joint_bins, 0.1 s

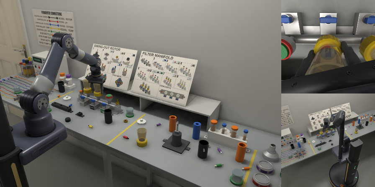R joints -5 49 72 0 59 169, 588 46 117, 0 0 -100, -28 96 0, 58. Torso joints 576. Base. Camera -588 -1071 853, 76 48 -43, 53 -85 -1

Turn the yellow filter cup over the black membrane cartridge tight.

128 128 128 128 128 129 159 128 128 128 128
